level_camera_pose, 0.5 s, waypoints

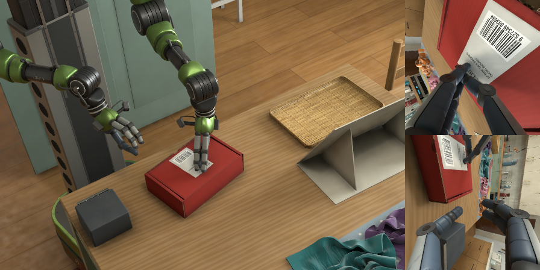R -273 1129 1180, 69 41 -59, 31 -91 -26, 35, tips 0 -26 146, 12 26 147, -12 25 146. L -83 1207 1178, -13 77 -63, 20 64 74, 0, tips 0 -19 142, 12 -12 155, -12 -22 158. Base. Camera 1293, -5 68 73, 100 7 0
R432782545569541441531409474035t500500500i500500500m500500500 L479802544487577437520564574000t500500500i500500500m500500500 B500500500

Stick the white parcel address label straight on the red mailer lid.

R431782545569541441531409474034 L467804551511576436487564575000t500486489i500498501m500506499
